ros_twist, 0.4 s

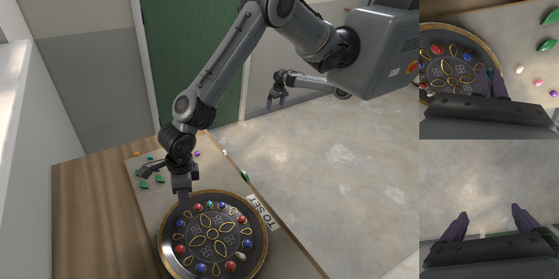R 528 -81 577, 0 0 -100, 0 100 0, 94. L -60 790 850, 0 0 -100, 94 -34 0, 13. Base. Camera -474 922 1410, 68 -36 -64, -47 -88 -1

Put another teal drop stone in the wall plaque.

right_twist: {linear: {x: 0.000, y: 0.000, z: 0.000}, angular: {x: 0.00, y: 0.00, z: 0.00}}
right_gripper: {position: 0.094}
left_twist: {linear: {x: -0.155, y: 0.109, z: -0.023}, angular: {x: 0.01, y: -0.02, z: -0.12}}
left_gripper: {position: 0.011}
cmd_vel: {linear: {x: 0.000, y: 0.000}, angular: {z: 0.000}}
